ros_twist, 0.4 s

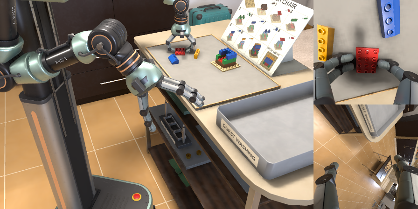R 418 -240 243, 63 -1 -77, 77 9 63, 126, tips 0 -75 146, 12 74 147, -12 74 147. L 278 539 14, 0 0 -100, -98 -21 0, 51, tips 0 34 132, 12 -33 133, -12 -33 133. Base. Camera 551 -833 712, -23 78 -59, 96 26 -3

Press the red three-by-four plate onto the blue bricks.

right_twist: {linear: {x: 0.000, y: 0.000, z: 0.000}, angular: {x: 0.00, y: 0.00, z: 0.00}}
right_gripper: {position: 0.126}
right_thumb: {thumb_x: 0.000, thumb_y: 0.000, thumb_z: 0.000}
right_index: {index_x: 0.000, index_y: 0.000, index_z: 0.000}
right_middle: {middle_x: 0.000, middle_y: 0.000, middle_z: 0.000}
left_twist: {linear: {x: -0.002, y: 0.001, z: -0.002}, angular: {x: 0.00, y: 0.00, z: 0.00}}
left_gripper: {position: 0.038}
left_thumb: {thumb_x: 0.000, thumb_y: -0.010, thumb_z: -0.002}
left_index: {index_x: 0.000, index_y: 0.009, index_z: -0.003}
left_middle: {middle_x: 0.000, middle_y: 0.009, middle_z: -0.003}
cmd_vel: {linear: {x: 0.000, y: 0.000}, angular: {z: 0.000}}
